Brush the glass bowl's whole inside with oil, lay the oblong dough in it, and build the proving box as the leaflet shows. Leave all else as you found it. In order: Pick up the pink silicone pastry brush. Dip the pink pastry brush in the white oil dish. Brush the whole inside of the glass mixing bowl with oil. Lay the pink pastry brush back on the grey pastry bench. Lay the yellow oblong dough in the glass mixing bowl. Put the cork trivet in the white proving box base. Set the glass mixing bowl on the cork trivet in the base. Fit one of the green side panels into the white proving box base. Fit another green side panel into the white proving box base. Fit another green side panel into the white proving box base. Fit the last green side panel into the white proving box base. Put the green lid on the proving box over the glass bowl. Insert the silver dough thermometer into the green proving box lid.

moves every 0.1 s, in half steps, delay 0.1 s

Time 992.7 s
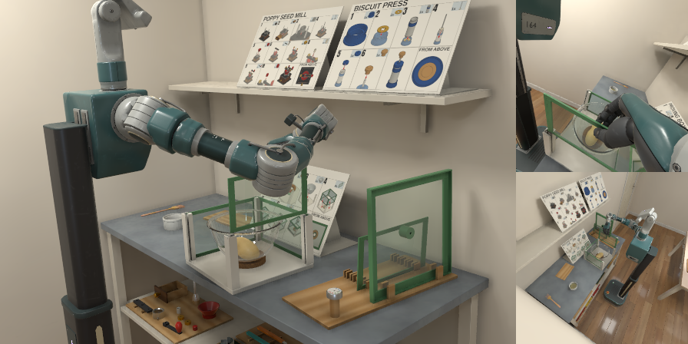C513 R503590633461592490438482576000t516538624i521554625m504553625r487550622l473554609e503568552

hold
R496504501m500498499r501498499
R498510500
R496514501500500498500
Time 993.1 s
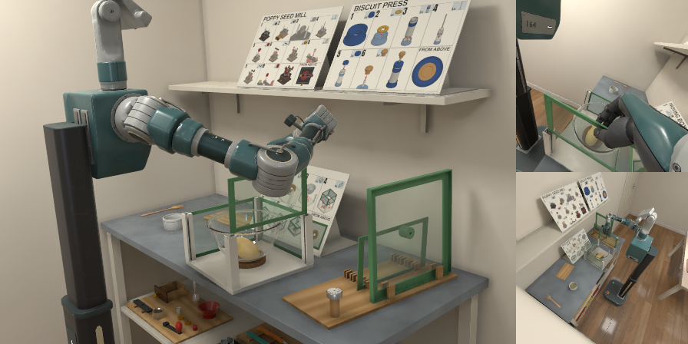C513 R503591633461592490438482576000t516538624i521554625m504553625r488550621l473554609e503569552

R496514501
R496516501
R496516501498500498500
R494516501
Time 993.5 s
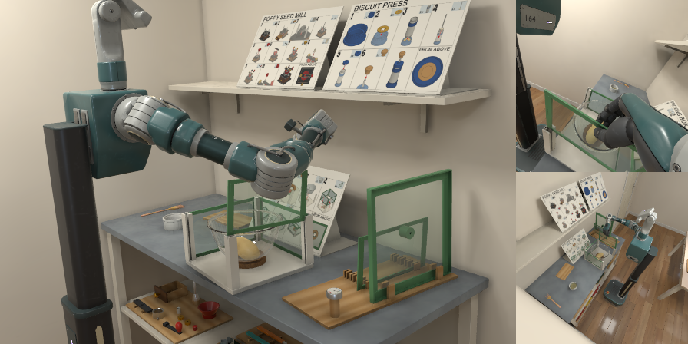C513 R503594633462592490437483576000t516538624i521554625m504552625r488550621l473554609e502570552

R494514501
R494508501500500498500
R496502501
hold
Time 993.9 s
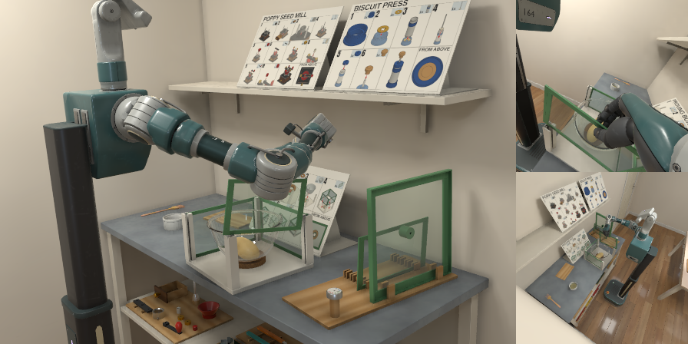C513 R503597633463592489437484576000t516538624i521554625m504552625r488550621l473554609e502571552

hold
R496488501
R496480501
R496472501
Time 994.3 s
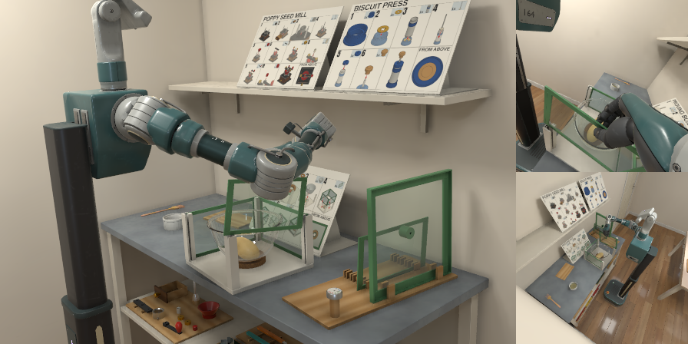C513 R503596633463592489437484576000t516538624i521554625m504552625r488550621l473554609e502570552

R498470498
R498472500
R496476501
R496486501
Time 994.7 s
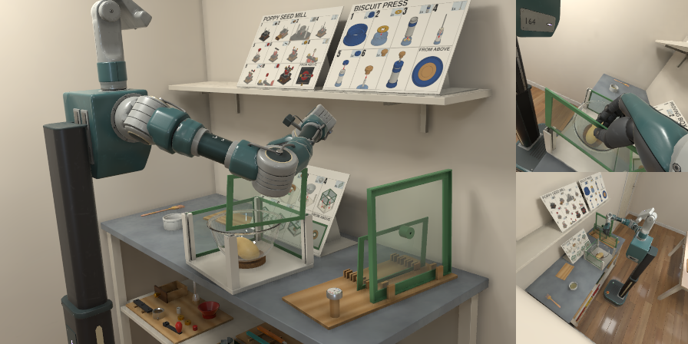C513 R503590633463592489437484576000t516538624i521554625m504552625r488549621l473554609e503569552

Rr499500500
hold
hold
R496494501503498495500
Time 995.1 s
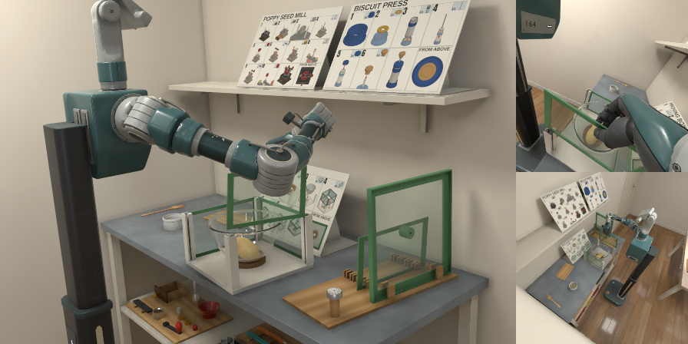C513 R503589633463592489437484576000t515538624i521554625m504552625r487550621l473554609e503568552

R496490503505498491500t500508497r501498499
R494488503506496489500
R494488501507496491500
Ri499495498r500499500
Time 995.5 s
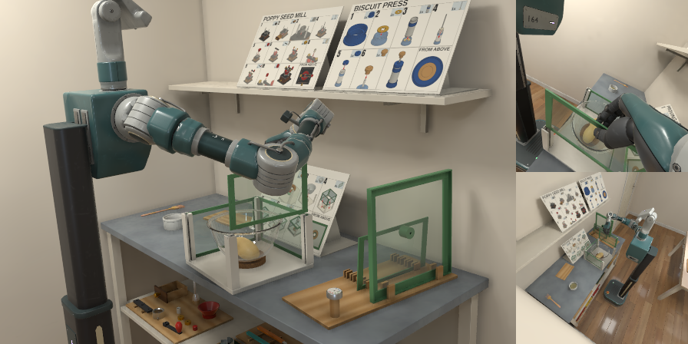C513 R503588634469595492435485574000t516538624i521554625m504552625r488549621l473554609e503568552

R496496501502500498500
hold
hold
R498506500
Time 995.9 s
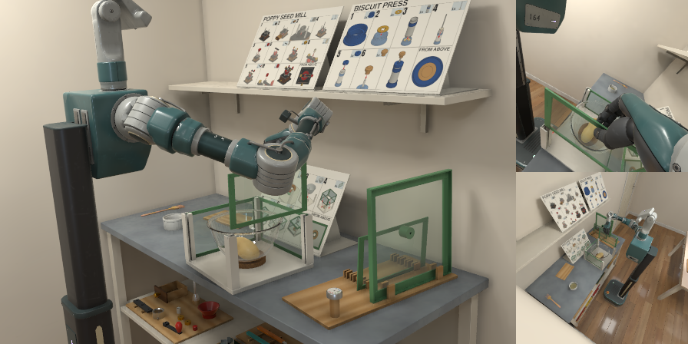C513 R503587634470595493434485574000t516538624i521554625m504552625r488549621l473554609e503567551

R498514498
R498518498500498500500
R496516501
R496516503
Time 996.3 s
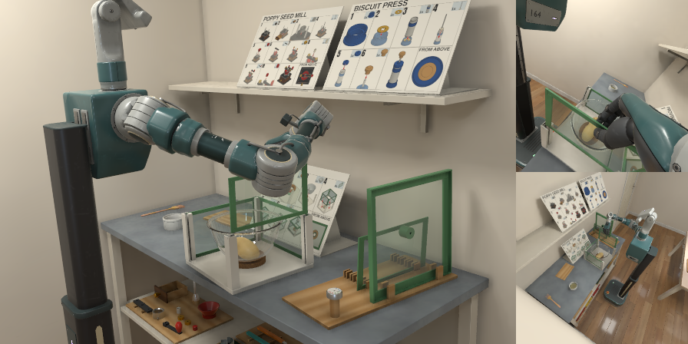C513 R503590633470595493434485573000t516538624i521554625m504552625r488549621l473554609e503568551

R496516503
R494516501498500498500
R494516499
R494516499498500498500
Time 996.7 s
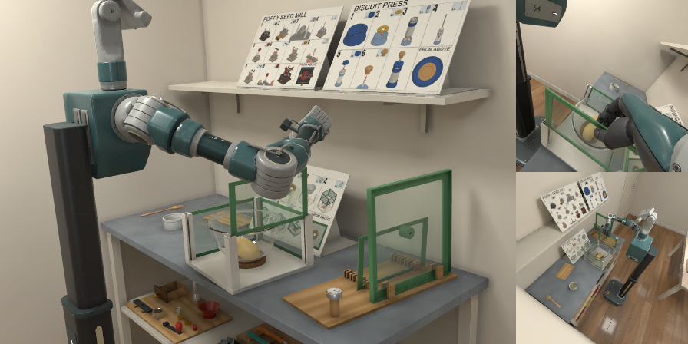C513 R503594634470595492434486573000t516538624i521554625m504552625r488549621l473554609e502569551

R496514499498500498500
hold
R496500501
hold
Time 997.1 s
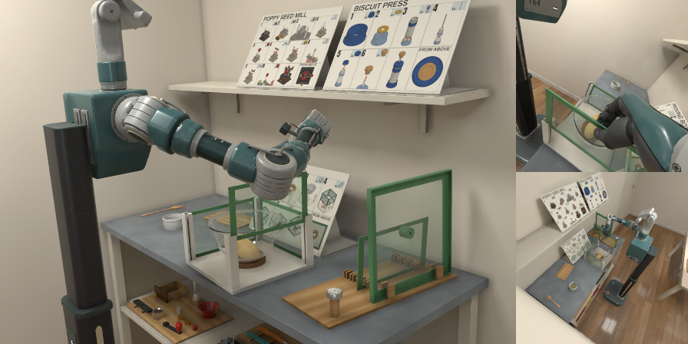C513 R503597633471595491434487574000t516538624i521554625m504552625r488549621l473554609e502570551

hold
R496512501
R496528501500500498500
R494542501498500498500
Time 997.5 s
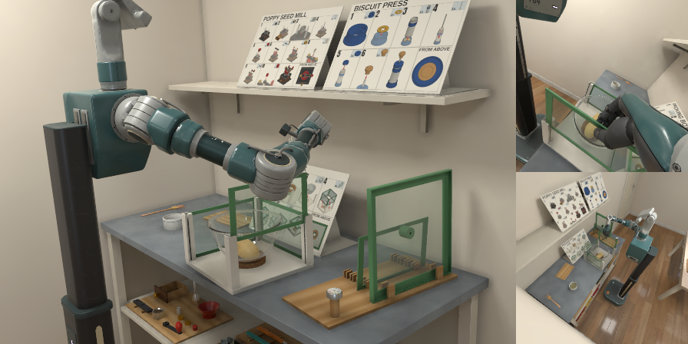C513 R503599633471595490433487574000t516538624i521554625m504552625r488549621l473554609e502570551

R494548503e494512499
R494558503e494512499
R496564501
R498568498
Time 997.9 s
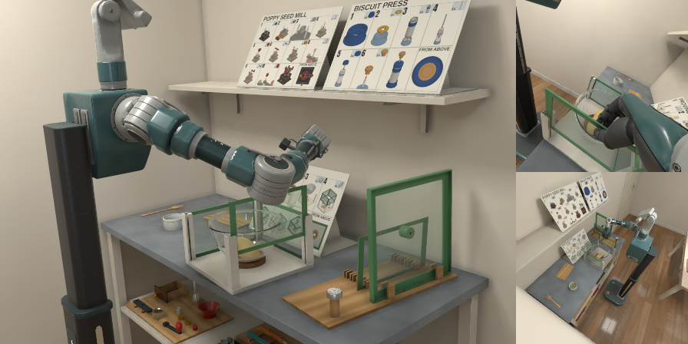C513 R502610634472595490433488574000t516538624i521554625m504552625r488549621l473554609e501573551

R498568500
R496568501
R496562501
R498550500
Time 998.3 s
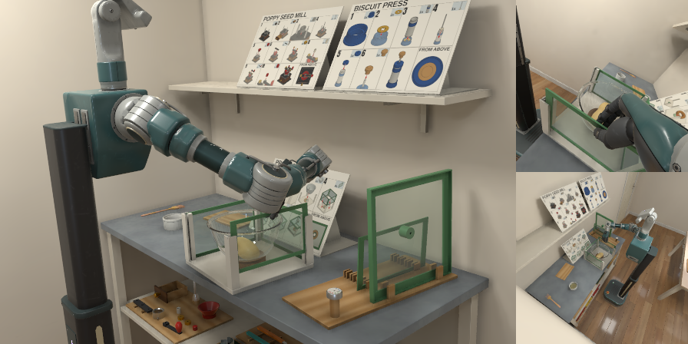C513 R502624633471595490433488574000t516538624i521554625m504552625r488549621l473554609e498578551

R496536501i500496499
R496526501
R496520501
R498510500
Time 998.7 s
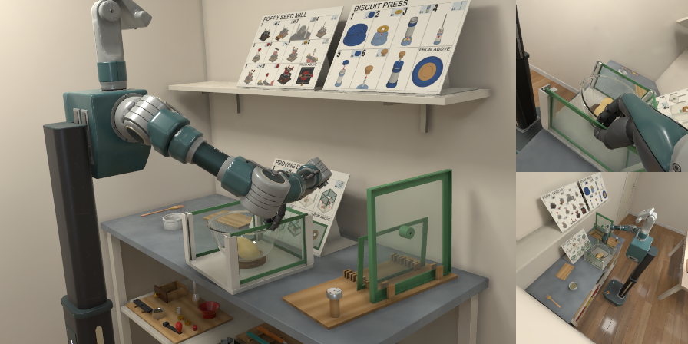C513 R502632633472595490433488574000t516538624i521554625m504552625r488549621l473554609e497581553

R498502500
hold
hold
Rt500504499i500498499m500499500
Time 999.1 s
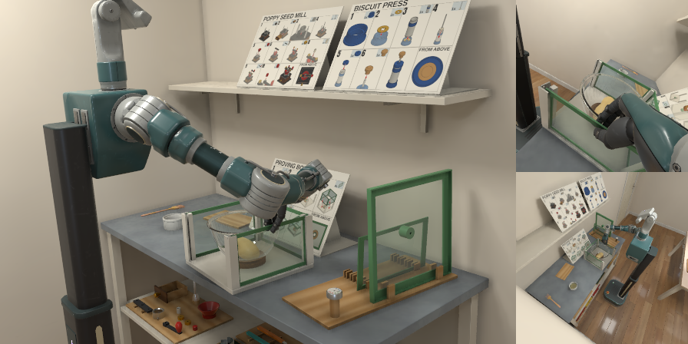C513 R502633633472595490433488574000t516538624i521554625m504552625r488549621l473554609e497582553

Rt500501500i500500501m500499500r500499500
Rt500499500i500501500m500501500r500501500l500501500
R496500501t500499500i500502500m500502500r500502500l500502500
Rt500498499i500503499m500503499r500503500l500503500
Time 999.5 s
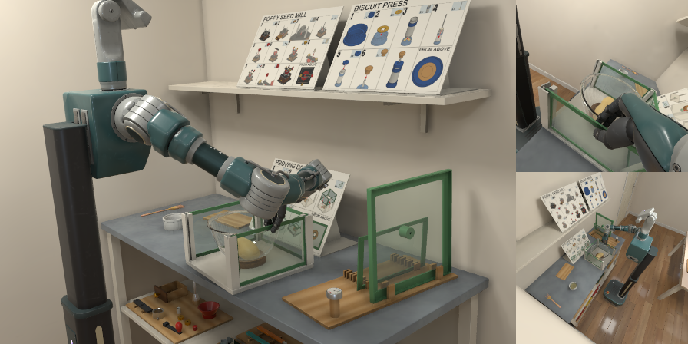C513 R502633633472595490433488574003t516536625i521555626m504553625r488550621l473555609e497582553

Rt500497500i500503500m500503500r500504500l500504500
Rt500496500i500505500m500507500r500508500l500507500
Rm500506501r500508500l500507500
Rr500507500
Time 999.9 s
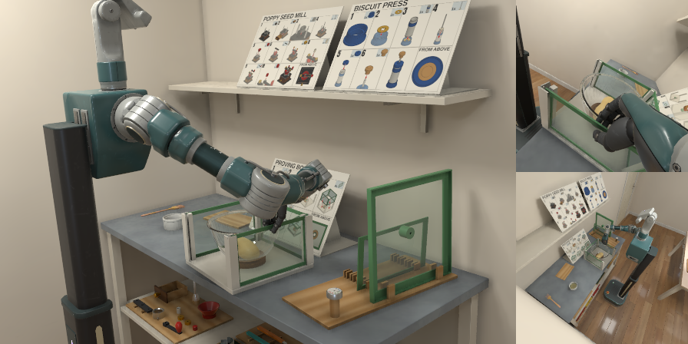C513 R502633633472595490433488574011t516533624i521560626m504558625r488556621l473561609e497582553

hold
hold
Rt499500500
hold
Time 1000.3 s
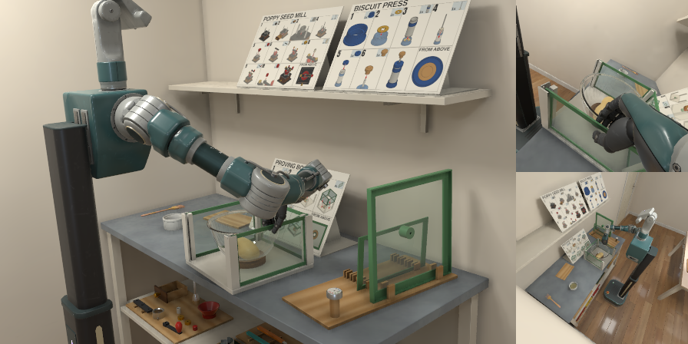C513 R502633633472595490433488574014t516532624i521562626m504561625r488561621l473564609e497582553

hold
R498482500
R498466500500502500500
R506448499500508498500
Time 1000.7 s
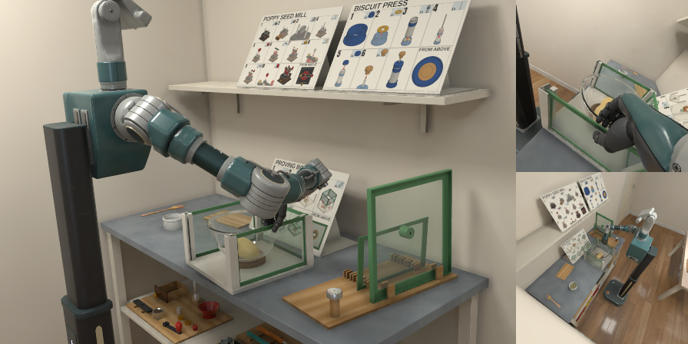C513 R502631634472595490433488574014t515532624i521562626m504561625r488562621l473564609e497582553

R516444500500516498500
R528456500500526498500
R536476501500534498500
R542486500500538498500e498480472
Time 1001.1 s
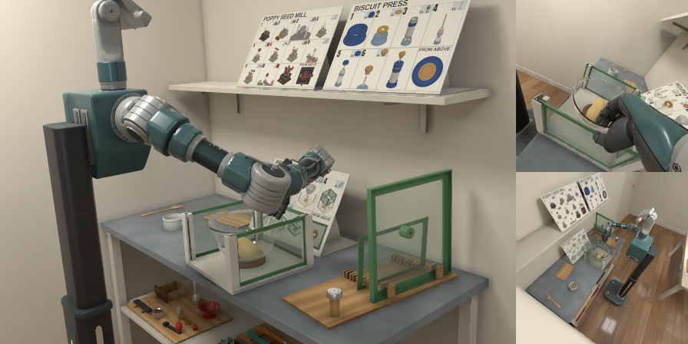C513 R507622634472596493444489582014t515532624i521562626m504561625r488562621l473564609e498578549

R544486499500540498500
R542486500500540498500
R540488500500540498500
R540488500500540498500
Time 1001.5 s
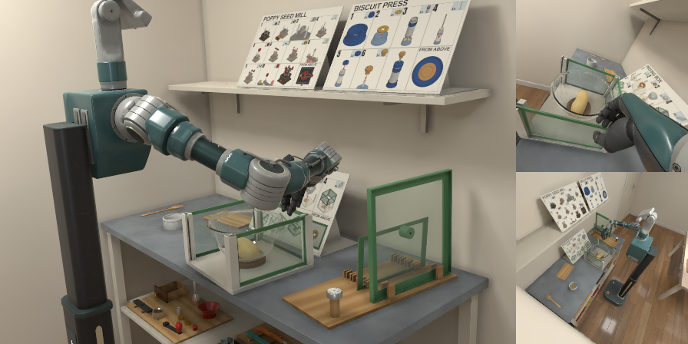C513 R517619634472596501469490595014t515532624i521562626m504561625r488562621l473564609e497574544

R540486500500540498500
R540486500500540498500
R541486502499540496500
R541488502499538496500
